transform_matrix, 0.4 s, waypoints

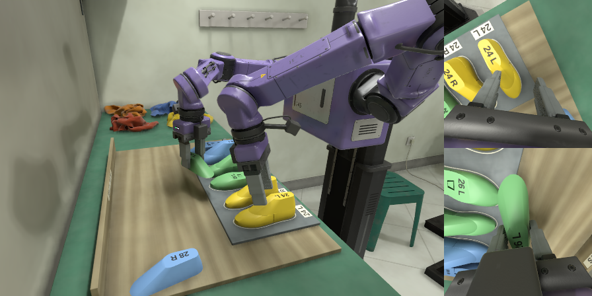R 536 54 922, 1 0 -100, 89 46 1, 40. L 430 281 934, -22 16 -96, 62 79 -1, 57. Base. Camera 676 737 1249, -29 -88 -38, -95 31 1
right matrix: -0.455 0.890 0.010 0.536 0.890 0.455 -0.004 0.054 -0.008 0.007 -1.000 0.922; gripper: 0.040
left matrix: -0.756 0.617 -0.218 0.430 0.596 0.787 0.161 0.281 0.271 -0.008 -0.963 0.934; gripper: 0.057
base: 0.000 0.000 0.000

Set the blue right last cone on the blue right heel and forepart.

right matrix: 0.412 0.911 0.000 0.464 0.911 -0.412 -0.003 0.066 -0.003 0.001 -1.000 0.922; gripper: 0.030
left matrix: -0.018 1.000 -0.002 0.509 0.986 0.018 0.164 0.307 0.164 0.001 -0.986 0.934; gripper: 0.058
